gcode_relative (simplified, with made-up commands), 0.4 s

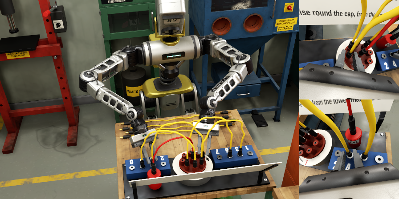R 615 -223 85, 68 19 -70, 27 -96 0, 24. L 652 -9 113, 65 -29 -70, -41 -91 0, 24. Base. Camera 1681 -373 1168, -80 12 -58, 19 98 -6

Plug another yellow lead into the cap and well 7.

T1 G91 G1 X-1.3 Y-0.4 Z0.4 A-0.1 B-0.1 C0.0 S20.6
T2 G91 G1 X-1.7 Y0.6 Z0.8 A0.1 B-0.1 C0.0 S28.7
